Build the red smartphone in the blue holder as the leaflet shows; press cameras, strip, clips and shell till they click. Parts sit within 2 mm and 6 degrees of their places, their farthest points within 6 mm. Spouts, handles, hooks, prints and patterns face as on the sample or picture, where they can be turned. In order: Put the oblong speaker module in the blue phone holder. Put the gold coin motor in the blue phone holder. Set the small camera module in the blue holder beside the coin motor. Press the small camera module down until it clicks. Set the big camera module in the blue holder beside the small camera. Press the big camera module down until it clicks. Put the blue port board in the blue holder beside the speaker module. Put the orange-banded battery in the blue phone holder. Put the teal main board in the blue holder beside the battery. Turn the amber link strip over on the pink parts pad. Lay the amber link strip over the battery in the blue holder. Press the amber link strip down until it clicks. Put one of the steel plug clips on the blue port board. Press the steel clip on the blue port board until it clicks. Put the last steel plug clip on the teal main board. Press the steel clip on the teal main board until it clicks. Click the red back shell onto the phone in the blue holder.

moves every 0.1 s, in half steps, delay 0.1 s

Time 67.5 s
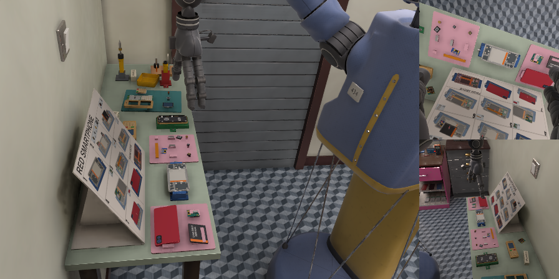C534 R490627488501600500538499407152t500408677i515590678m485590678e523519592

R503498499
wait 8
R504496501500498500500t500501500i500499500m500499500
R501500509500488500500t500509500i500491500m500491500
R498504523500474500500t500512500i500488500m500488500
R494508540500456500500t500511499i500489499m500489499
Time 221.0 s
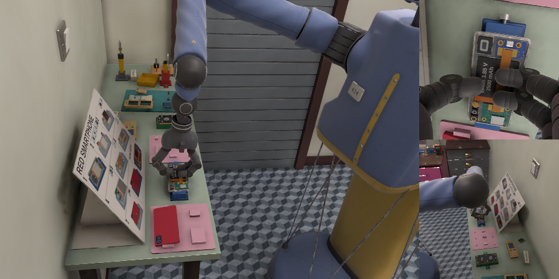C534 R484699477492600498597508521012t500482659i515516658m485515658e491572577

R501498498500500500500i500502505m500503504
hold
R501502498499500502500i500502504m500503503
Ri500502503
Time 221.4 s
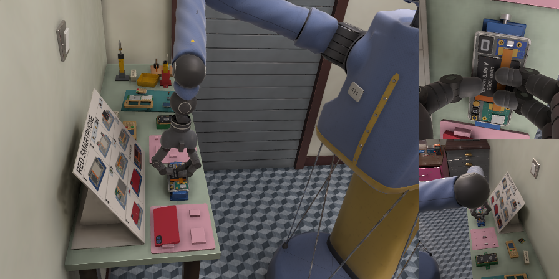C534 R484699477493600498597507521012t500482659i515516660m485516660e491571577

R503504499
hold
R503504499t500498500i500504502m500505502
R502496501499500502500t500495500i500508502m500509502
R501484503i500509502m500510501
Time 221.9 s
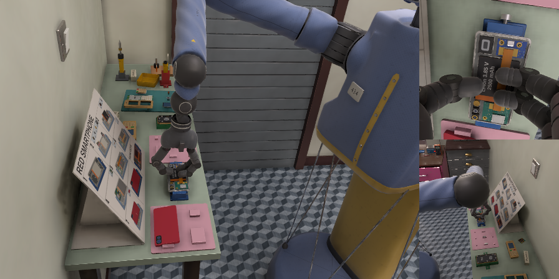C534 R484699477492600498597508521013t500481659i515517661m485517660e491571577

R501476522i500509501m500508501
R495474547500500500500i500502499m500501499
R492482576501500498500i500498498m500497499e518500579
R489490594501498496500i500496498m500496498e523504594
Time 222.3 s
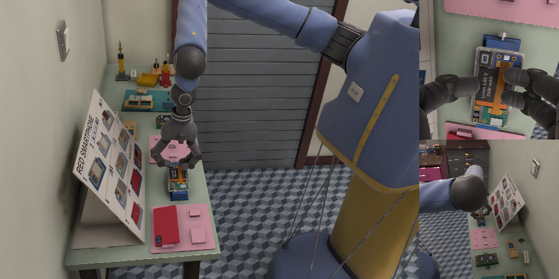C534 R483694484492600498597508521026t500477659i515525662m485525661e492570584

R487496606501498496500e530510605
R485496612501498496500e535514609
R486498610502498494500e537518603
R488502604502498494500e538520595
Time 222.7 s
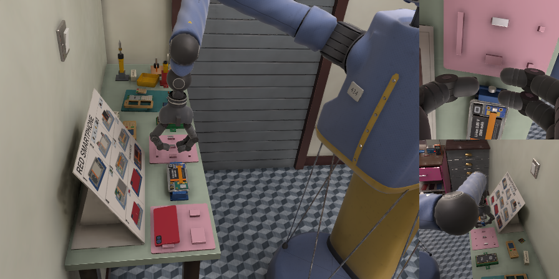C534 R480694504495600498597506522023t500477659i515522660m485522660e499571605

R490514586502498494500e530522570
R493524561
R495528532503498497500
R500528513
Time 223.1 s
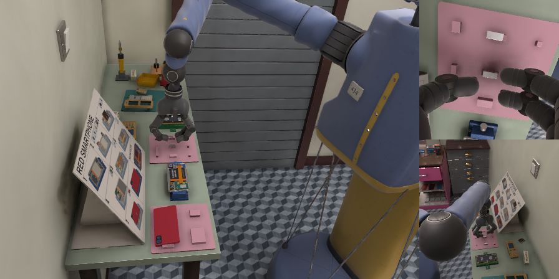C534 R478698524499600498597501524023t500477659i515522660m485522660e505575622

R502516501
R503504499
hold
hold
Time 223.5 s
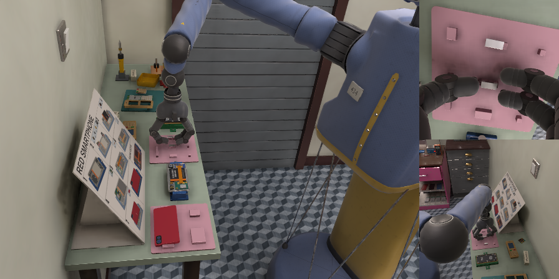C534 R477702525500600500597500525023t500477659i515522660m485522660e505577622

hold
R503496497
R503496497501500498500
R503502499
R503506499
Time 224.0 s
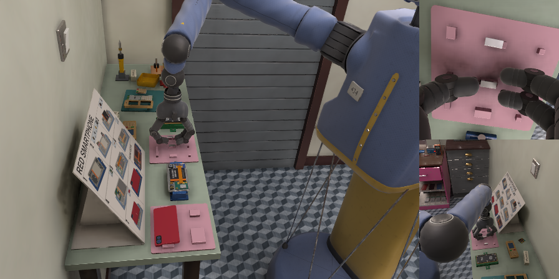C534 R478701524500600500597500525023t500477659i515522660m485522660e505577621

R503508499
R503506499
hold
hold
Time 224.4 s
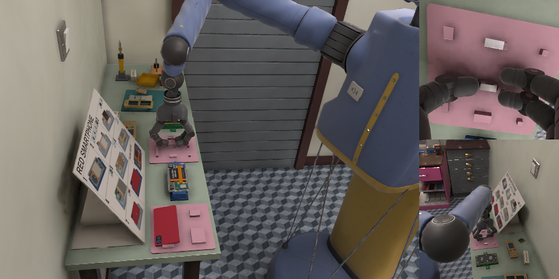C534 R478704525501600500597499525023t500477659i515522660m485522660e504578621

hold
Rt500504500i500495500m500495500
hold
Ri500495500m500495500
Rt500503500i500495500m500495500
Rt500503500i500495500m500495500
